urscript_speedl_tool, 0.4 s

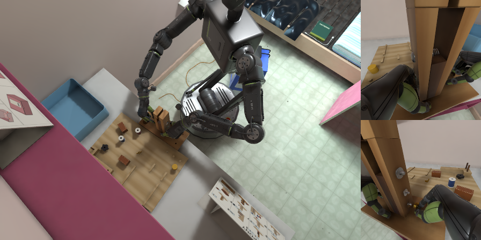R -143 1216 463, 54 74 -41, -50 -11 -86, 0, tips 18 38 125, 17 52 126, 6 44 65, -10 42 57, -22 42 52. L -71 1221 417, -46 82 33, 58 0 82, 43, tips 15 -7 124, 15 -86 125, 6 -43 75, -10 -40 66, -21 -39 59. Base. Camera 1261, 1 93 36, 100 -1 0

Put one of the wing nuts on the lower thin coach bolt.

speedl(in_tool([0.008, 0.001, 0.007, -0.01, 0.00, -0.01]), a=5) # right
rq_move(255) # right
set_thumb([0.000, 0.000, 0.000]) # right
set_index([0.000, 0.000, 0.000]) # right
set_middle([0.000, 0.000, 0.000]) # right
set_ring([0.000, 0.000, 0.000]) # right
set_little([0.000, 0.000, 0.000]) # right
speedl(in_tool([0.001, 0.000, -0.001, 0.01, 0.02, 0.00]), a=5) # left
rq_move(141) # left
set_thumb([0.000, 0.000, 0.000]) # left
set_index([0.000, 0.000, 0.000]) # left
set_middle([0.003, 0.000, 0.000]) # left
set_ring([0.000, 0.000, 0.000]) # left
set_little([0.000, 0.000, 0.000]) # left
set_base([0.000, 0.000, 0.000])
